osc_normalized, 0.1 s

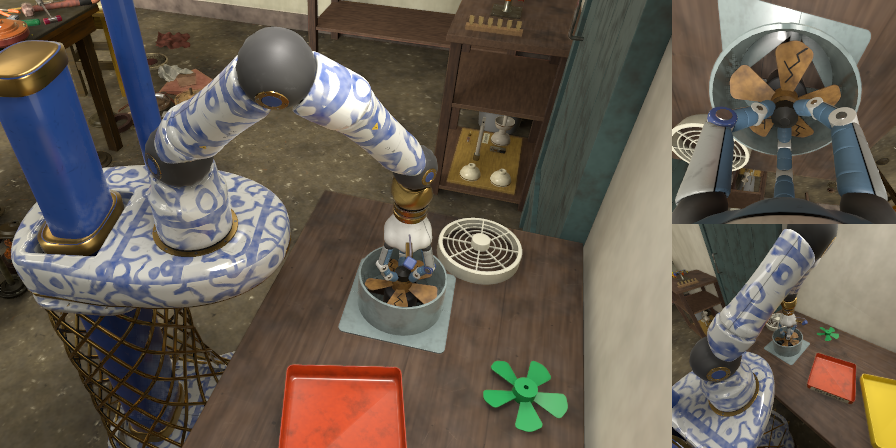R 460 3 92, 1 1 -100, -88 47 -1, 24, tips 0 -20 146, 18 10 146, -17 11 146. Base. Camera 404 -755 879, -8 74 -66, 99 10 0

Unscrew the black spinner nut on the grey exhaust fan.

[0.000, -0.001, 0.002, -0.007, 0.000, 0.329, 0.87, 0.000, 0.000, 0.000, 0.000, 0.000, 0.000, 0.000, 0.000, 0.000, 0.000, 0.000, 0.000]
